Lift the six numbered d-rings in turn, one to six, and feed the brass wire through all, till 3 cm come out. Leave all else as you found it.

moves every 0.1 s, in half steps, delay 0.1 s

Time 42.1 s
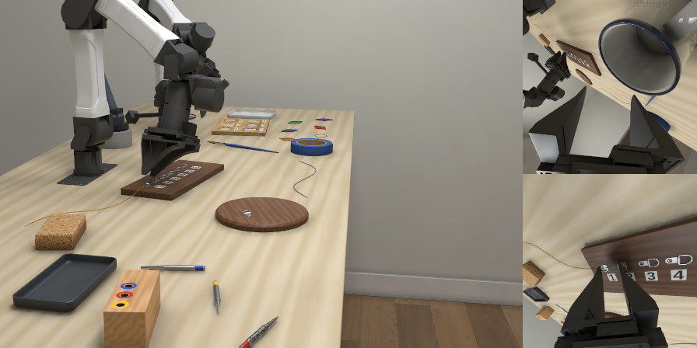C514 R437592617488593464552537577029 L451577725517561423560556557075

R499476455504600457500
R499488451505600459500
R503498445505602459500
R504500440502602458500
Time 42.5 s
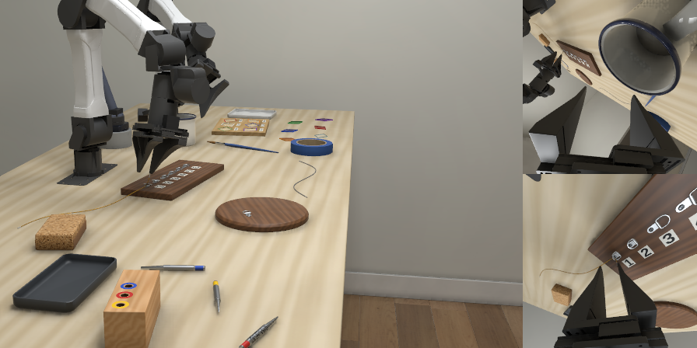C514 R435590609489595470585524546026 L451577725517561423560556557075

R503504438503602460500
R499512444505602459500
R495520450508602460497
R489524451506600461500
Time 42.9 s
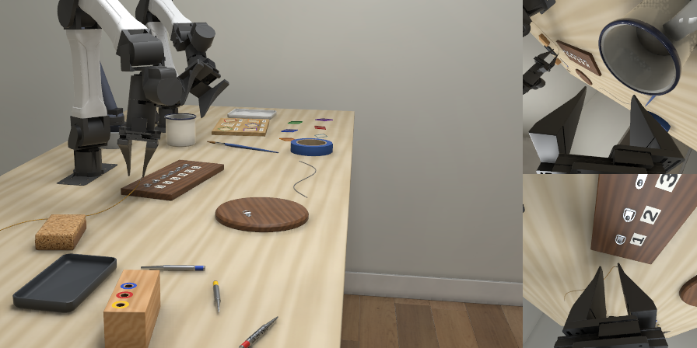C514 R431590601490597476599510501026 L451577725517561423560556557075

R485528452505596465500
R482534462505584470500
R482538473508568477500
R487536484508550482500
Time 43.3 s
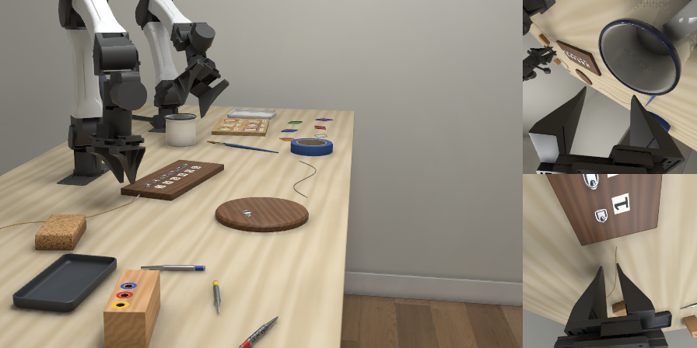C514 R427592593495598479590496457023 L451577725517561423560556557075

R493534492507534486500
R497528499507522491500
hold
R506518504
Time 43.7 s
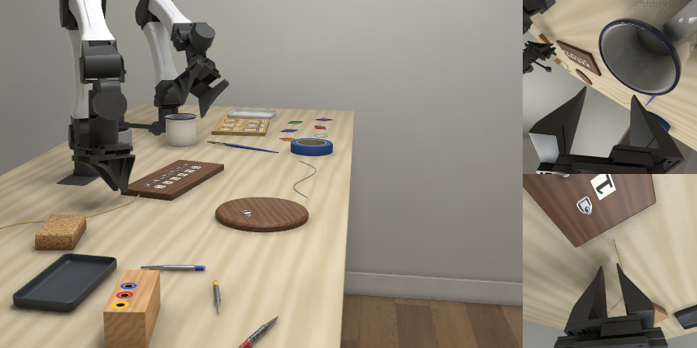C514 R424595591496598482580492440023 L451577725517561423560556557075

hold
R503514503
R489506494506496504500
R473500481507490512500
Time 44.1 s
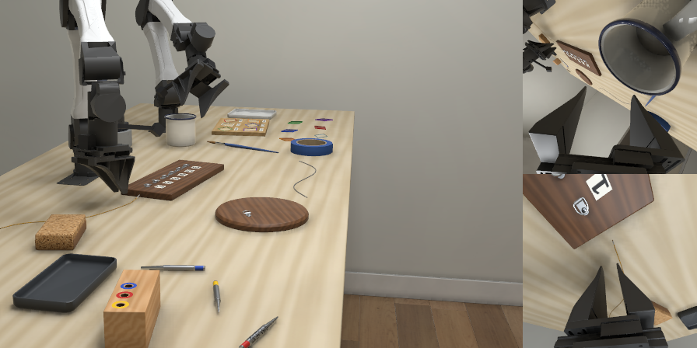C514 R424595591497598482578492438023 L451577725517561423560556557075

R467498455508490514500
R468494431506490515500
R470496421
R474504431
